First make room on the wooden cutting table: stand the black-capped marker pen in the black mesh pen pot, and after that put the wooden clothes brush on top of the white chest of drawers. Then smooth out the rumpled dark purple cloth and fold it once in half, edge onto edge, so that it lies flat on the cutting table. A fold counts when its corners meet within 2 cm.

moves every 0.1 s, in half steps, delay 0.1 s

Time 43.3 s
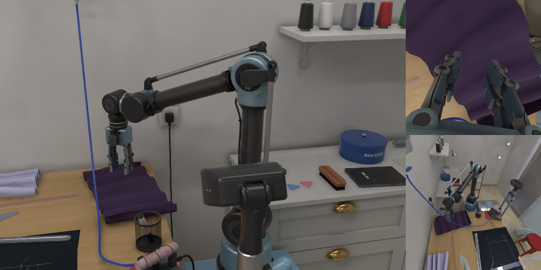C522 R429680624499600501597501475046

R534500420498452499500
R534500420498452499500
R536500421498450499500
R534500424498452499500
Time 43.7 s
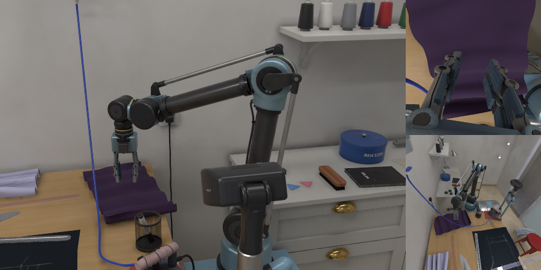C522 R436681607500600501599500512046

R532498428500458500500
R524498444500468500500
R517500461497478501500
R508500479497488501500
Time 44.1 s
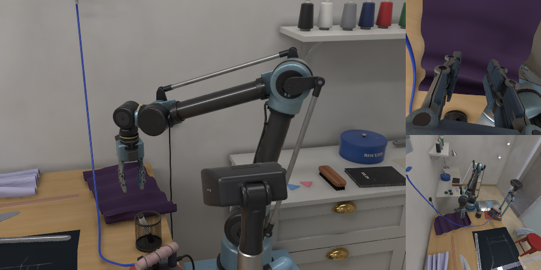C522 R442681594500600501592500539046

hold
hold
R501510484498498499540
R501524468500498500540
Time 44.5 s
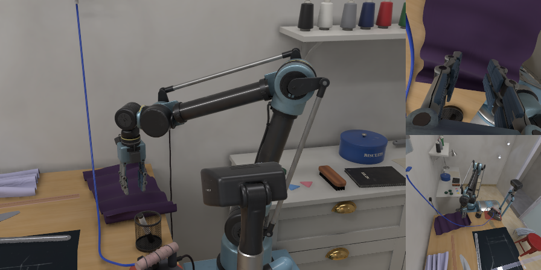C522 R443681592500600500590500543046

R503536454500498500540
R504540448500496500527
R506542449
R508542453500498500500
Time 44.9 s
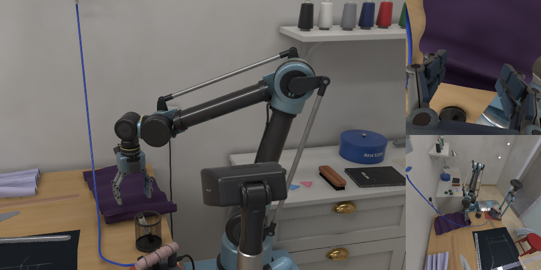C522 R443688584500600500589500545090

R511538460
R515534465
R515530472
R512528477498498499500
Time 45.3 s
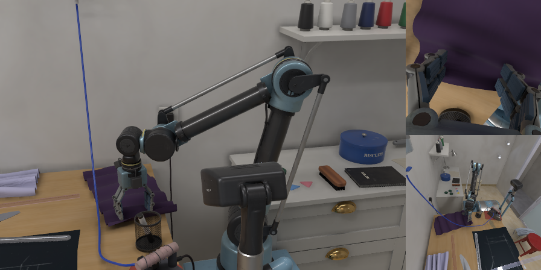C522 R446697576500600501589500545090

R509522478498496499500
R511516476500496500500
R511508471500492500500
R513508468500488500500
